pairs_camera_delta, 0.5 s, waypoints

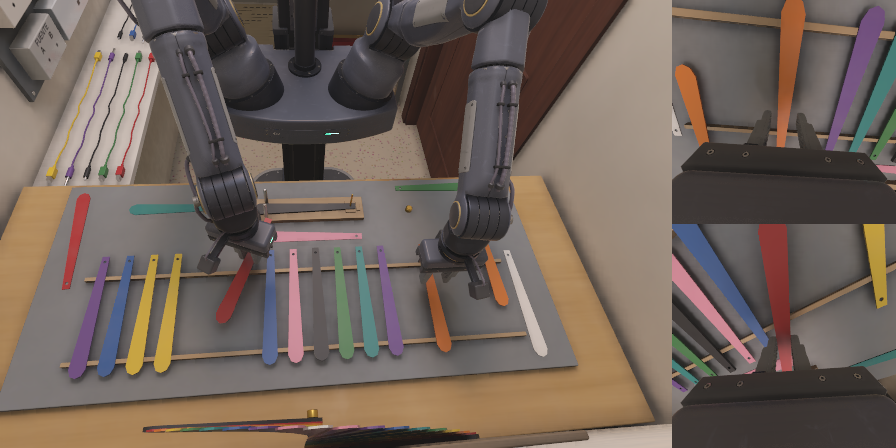R -169 61 734, -6 48 88, -95 -29 10, 19. L 199 106 748, -7 52 85, -99 3 -10, 36. Base. Camera 1552, 7 -52 -85

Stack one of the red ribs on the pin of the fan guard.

R: position x=+37 y=-52 z=-8 rotation rx=-4.1 ry=+8.5 rz=+16.4 grip=-6 | L: position x=+0 y=+0 z=+0 | base forward=+0 left=+0 turn_left=+0.0
